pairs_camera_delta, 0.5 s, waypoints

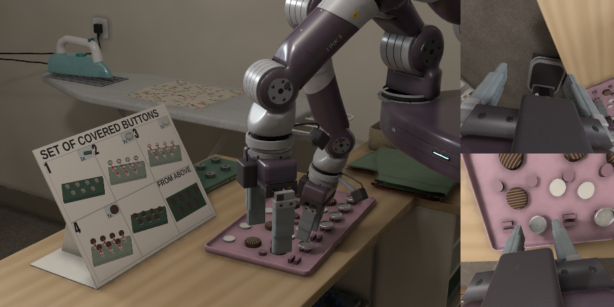R 168 165 1557, -21 88 42, 43 -30 85, 47. L 57 115 1083, 0 94 33, -33 -31 89, 94. Base. Camera 1503, 0 -94 -33

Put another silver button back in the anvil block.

R: position x=+0 y=+29 z=+10 | L: position x=+0 y=+0 z=+0 rotation rx=+0.0 ry=+0.0 rz=+0.1 | base forward=+0 left=+0 turn_left=+0.0
